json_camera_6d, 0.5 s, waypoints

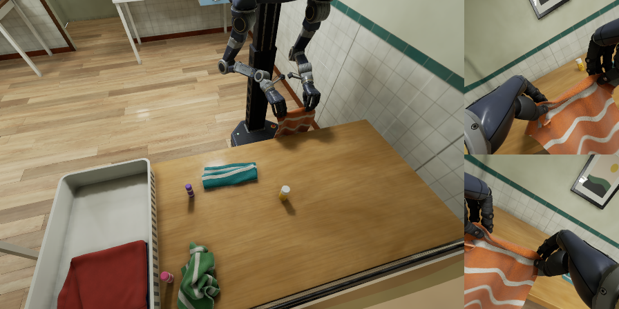R 276 -221 1124, 34 85 41, 22 35 -91, 3, tips 18 38 124, 22 57 126, 4 54 126, -12 49 122, -27 51 110. L 413 -253 1145, -6 94 35, -21 -35 91, 1, tips 14 -38 125, 21 -53 127, 5 -54 127, -12 -48 122, -28 -49 109. Base. Camera 1733, -1 -59 -80
{"right": {"position": [0.276, -0.221, 1.124], "rotation": [0.914, -0.401, 0.065, 0.220, 0.353, -0.909], "gripper": 0.003, "thumb": [0.018, 0.038, 0.124], "index": [0.022, 0.057, 0.126], "middle": [0.004, 0.054, 0.126], "ring": [-0.012, 0.049, 0.122], "little": [-0.027, 0.051, 0.110]}, "left": {"position": [0.413, -0.253, 1.145], "rotation": [-0.975, 0.018, -0.220, -0.212, -0.354, 0.911], "gripper": 0.001, "thumb": [0.014, -0.038, 0.125], "index": [0.021, -0.053, 0.127], "middle": [0.005, -0.054, 0.127], "ring": [-0.012, -0.048, 0.122], "little": [-0.028, -0.049, 0.109]}, "base": [0.000, 0.000, 0.000]}

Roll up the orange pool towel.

{"right": {"position": [0.287, -0.155, 1.142], "rotation": [0.913, -0.402, 0.067, 0.216, 0.337, -0.917], "gripper": 0.000, "thumb": [0.019, 0.069, 0.109], "index": [0.020, 0.039, 0.118], "middle": [0.005, 0.045, 0.121], "ring": [-0.013, 0.048, 0.122], "little": [-0.027, 0.051, 0.110]}, "left": {"position": [0.426, -0.185, 1.162], "rotation": [-0.975, 0.020, -0.222, -0.215, -0.345, 0.914], "gripper": 0.000, "thumb": [0.020, -0.072, 0.108], "index": [0.019, -0.032, 0.117], "middle": [0.005, -0.043, 0.121], "ring": [-0.013, -0.047, 0.121], "little": [-0.027, -0.050, 0.109]}, "base": [0.000, 0.000, 0.000]}
